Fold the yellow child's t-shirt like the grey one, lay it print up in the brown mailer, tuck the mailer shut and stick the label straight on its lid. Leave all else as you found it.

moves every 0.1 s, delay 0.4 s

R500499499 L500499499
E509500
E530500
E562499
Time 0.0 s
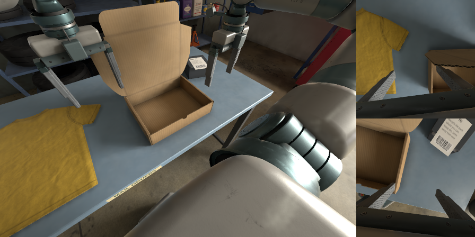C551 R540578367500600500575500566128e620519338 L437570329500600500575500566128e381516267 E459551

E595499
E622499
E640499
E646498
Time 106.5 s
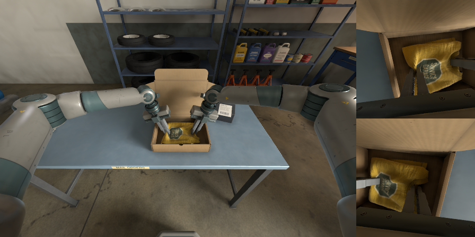C542 R520641372473596500596527500007e607555328 L483641372529596500596471500007e393564328 E500542

R504499499500500494500
hold
hold
L499499499501500501500
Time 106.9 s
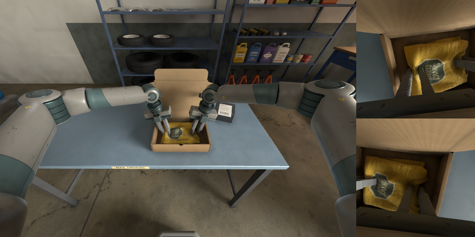C543 R521641372481598500598519500021e605553329 L482641373520598500598480500021e396562330 E500542

hold
hold
L500499499500500500500
hold
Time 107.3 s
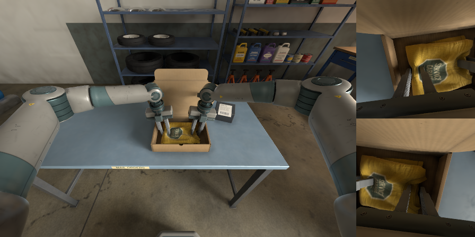C543 R522641372486599500599514500028e603552330 L481641373514599500599486500028e398560331 E500542

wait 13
R500492499 L500492499
R500484499 L499484499e501490501
R501475499 L499475499
R501469499e500482499 L498470498
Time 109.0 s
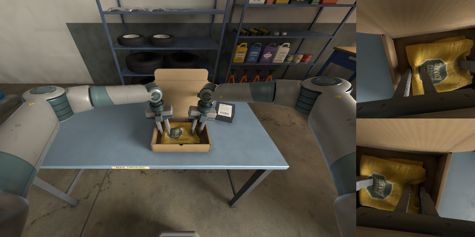C543 R523641372486599500599514500028e603552330 L481641373514599500599486500028e399560331 E500542

R501467499 L498467498
R502466499 L498466499
R502470499 L499469499
R502474499 L499474499
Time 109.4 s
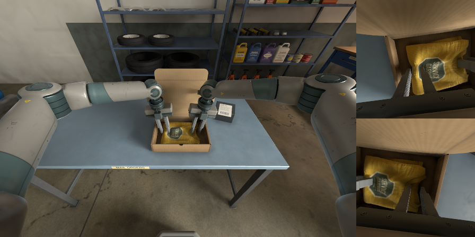C543 R523635372486599500599514500028e603548329 L480635373514599500599486500028e398556331 E500542

R501483499 L499483499
L499491499
hold
hold
